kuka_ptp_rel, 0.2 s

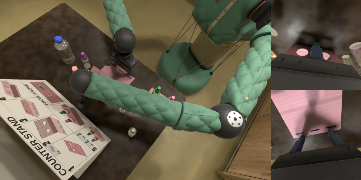R joints 84 24 -86 102 84 -92 54, 733 53 14, 1 0 -100, 40 -92 0, 80. L joints 86 30 -87 77 103 -96 71, 875 115 18, -29 -13 -95, 40 -92 0, 0. Torso joints 454. Camera 922 398 731, -24 -27 -93, -88 46 9

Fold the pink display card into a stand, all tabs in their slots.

R: GRIP(80.0)
L: PTP_REL {A1 0.48, A2 1.14, A3 -0.88, A4 4.64, A5 -4.25, A6 2.66, A7 3.14}
